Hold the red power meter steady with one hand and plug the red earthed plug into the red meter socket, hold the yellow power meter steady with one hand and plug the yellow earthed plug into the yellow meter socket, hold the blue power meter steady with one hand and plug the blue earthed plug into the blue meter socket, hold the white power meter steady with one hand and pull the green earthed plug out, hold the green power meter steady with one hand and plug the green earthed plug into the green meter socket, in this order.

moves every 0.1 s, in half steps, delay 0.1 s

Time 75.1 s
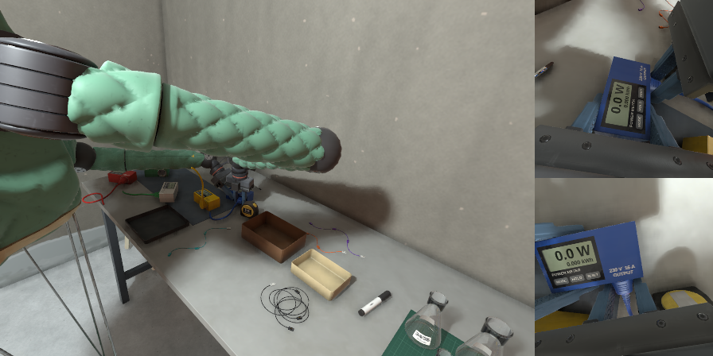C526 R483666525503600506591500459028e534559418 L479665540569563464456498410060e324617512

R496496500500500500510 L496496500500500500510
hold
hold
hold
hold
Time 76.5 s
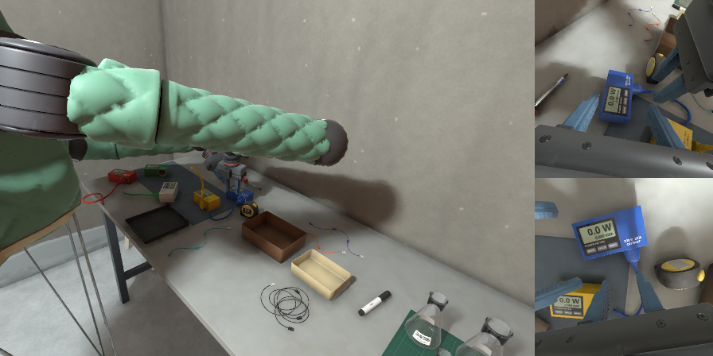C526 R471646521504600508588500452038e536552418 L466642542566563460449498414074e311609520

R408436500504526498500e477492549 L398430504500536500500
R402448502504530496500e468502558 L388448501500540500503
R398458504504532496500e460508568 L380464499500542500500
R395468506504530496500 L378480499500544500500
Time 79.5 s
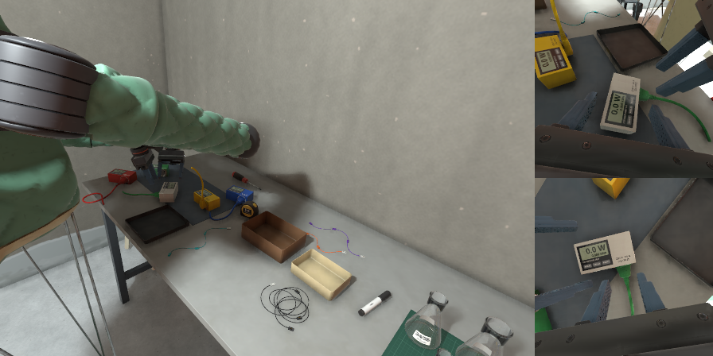C526 R391649527527596503510500401041e485574466 L402651542508564424401500489080e286600524

R506544498 L501536490500502500500
R506546498 L501538490
R506544496 L501536490
R504536498 L502530492
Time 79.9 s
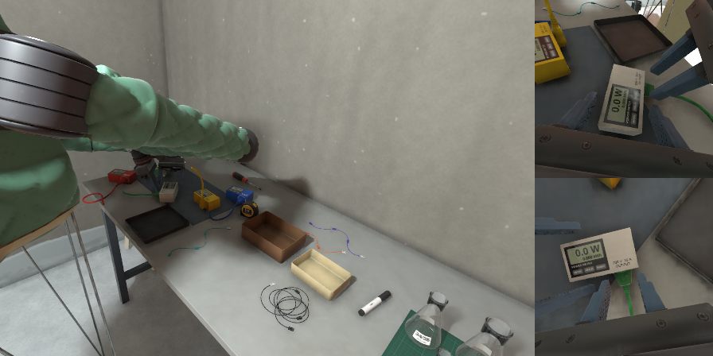C526 R392659527527596502510500400041e484578465 L402660540508564423400500490080e288603522

R502526498 L502522494
R504520498 L500518494
R502514498 L500512494
R500508496 L500504494
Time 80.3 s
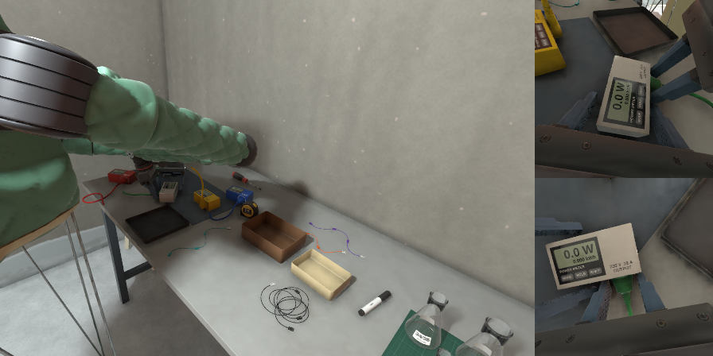C526 R392665528527596503510500400041e483581464 L402664540508564423401500490080e289604521

R500502496 L500500496
hold
R502496498500498498460 L500498498502500500460
L500496498502500500460
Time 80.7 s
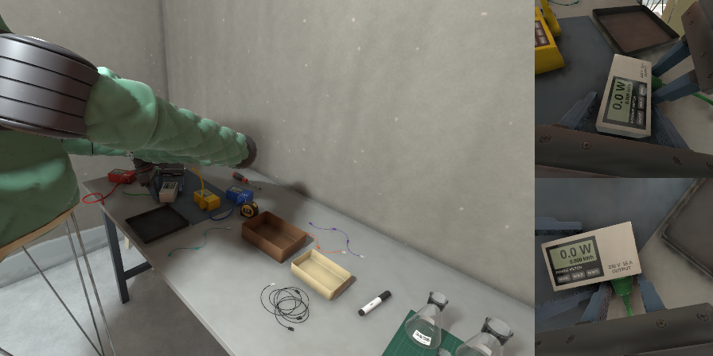C526 R393665527528596503511500401041e483581464 L402665539508564424400500490080e289604521

R500498498500500500500 L500496498500500500460
L502496498500500500460
L502498496500500500460
L502498496500500500490
L502498496500500500490
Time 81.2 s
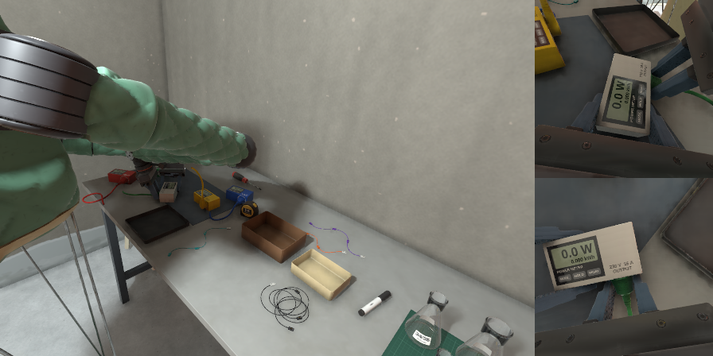C526 R393665528528596503510500401028e483581464 L402665539508564424400500490060e289604521

L502498496500500500490
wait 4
R498498498 L502500496500498500500
R496498496 L504500498500496500500
R497498490500498502500 L504500504
R495496486500496502500 L506500506500494500500
R494498498500502500500 L506500498
R490498507500508500500 L507500488
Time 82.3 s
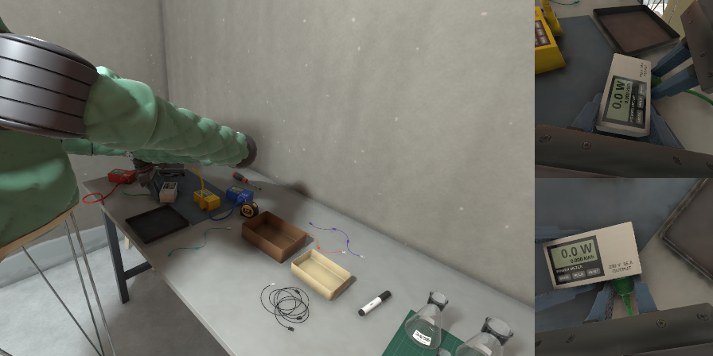C526 R393665527528596504512500401028e483581464 L402665539509564424401500489060e288605521

R490496499500502502500 L506500498
R493496488502494504500 L506500506
R492498496502498504500 L506500496
R492498508498504502500 L507500488
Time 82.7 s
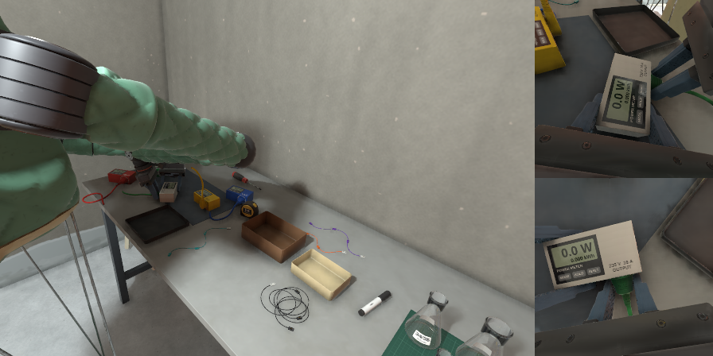C526 R392665527528596504511501401028e483581464 L402665539508564424401500489060e288604521

R492496498498500502500 L506500498
R495496488502494502500 L506500506
R494496494502498502500 L506500496
R492498508500506502500 L507500488
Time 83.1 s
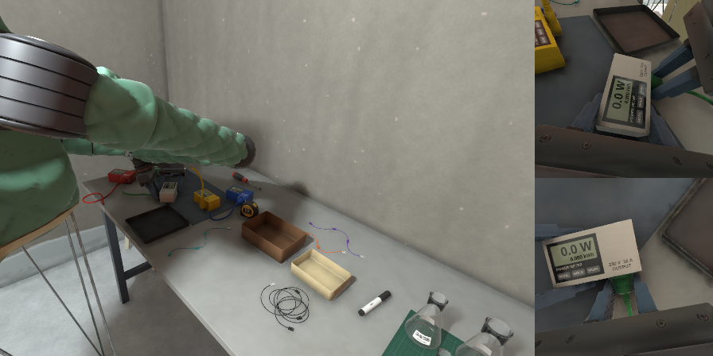C526 R392665527528596504512500401028e482581464 L402665540508564424401500489060e288604521

R492496498500502502500 L504500496
R495496486500494502500 L504500506
R494496496500498502500 L506500496
R492498508500506502500 L507500488
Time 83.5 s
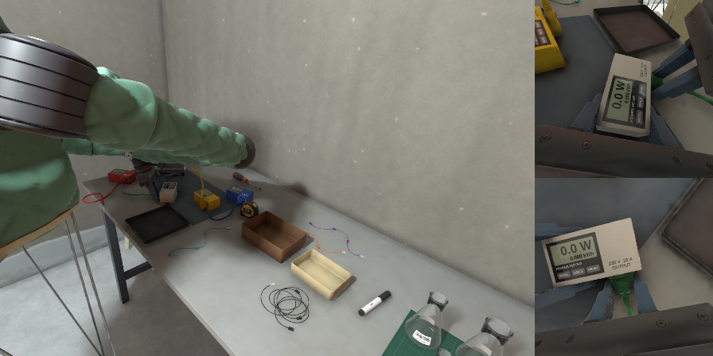C526 R392665527528596503512500401027e482582464 L402665539509564424401500489060e288604521

R492496500500502502500e492498508 L506500498
R495496486502494502500 L504500506
R494496496502496500500 L506500496
R492496508500504500500 L507500488
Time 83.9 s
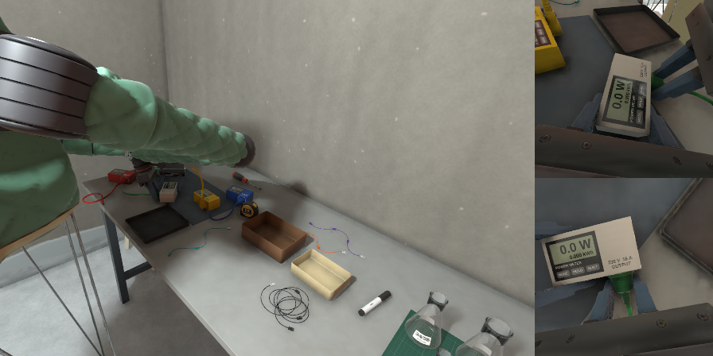C526 R392665527528596504512501401027e482581465 L402665540509564424401500489060e288605521

R492496500500502502500 L504500498
R495496486502494502500 L504500506
R494496496500498502500 L506500496
R492496508498506502500 L507500488
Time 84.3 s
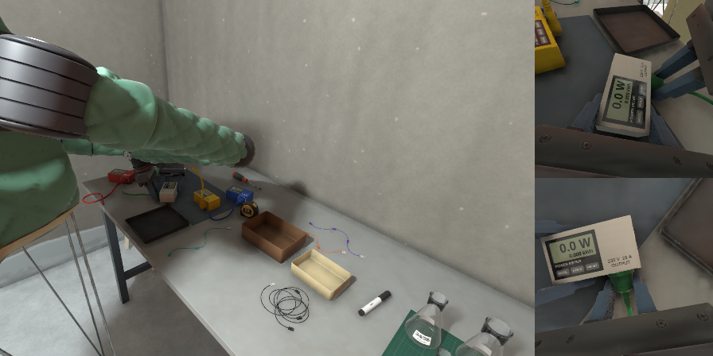C526 R391665527528596504512501401027e482581465 L402665540509564424401500488060e288605521

R492494500500502502500 L504500498
R497494486502494502500 L506500506
R494496496502498502500 L506500496
R492498508500506500500 L505500488
